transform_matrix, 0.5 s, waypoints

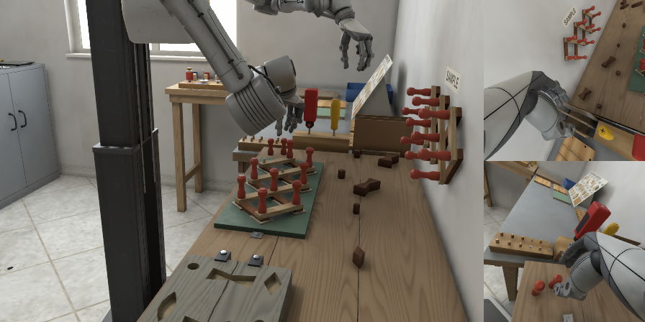R 352 143 914, -15 9 -99, 50 87 0, 41, tips 14 22 134, 26 79 135, 7 79 135, -11 43 71. L 562 249 1108, 0 0 -100, -71 71 0, 46, tips 13 -20 134, 26 -82 135, 6 -81 135, -11 -43 71. Camera 413 -1218 1275, -14 94 -33, 99 14 0
right matrix: -0.856 0.496 -0.147 0.352 0.488 0.868 0.087 0.143 0.171 0.003 -0.985 0.914; gripper: 0.041; thumb: 0.014 0.022 0.134; index: 0.026 0.079 0.135; middle: 0.007 0.079 0.135; ring: -0.011 0.043 0.071
left matrix: -0.709 -0.705 0.001 0.562 -0.705 0.709 0.000 0.249 -0.001 0.000 -1.000 1.108; gripper: 0.046; thumb: 0.013 -0.020 0.134; index: 0.026 -0.082 0.135; middle: 0.006 -0.081 0.135; ring: -0.011 -0.043 0.071

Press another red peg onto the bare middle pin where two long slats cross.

right matrix: -0.855 0.497 -0.150 0.352 0.490 0.868 0.081 0.142 0.171 -0.004 -0.985 0.893; gripper: 0.034; thumb: 0.015 0.027 0.134; index: 0.026 0.074 0.135; middle: 0.007 0.075 0.135
left matrix: -0.709 -0.705 0.001 0.562 -0.705 0.709 0.000 0.249 -0.001 -0.001 -1.000 1.108; gripper: 0.045; ring: -0.011 -0.044 0.071
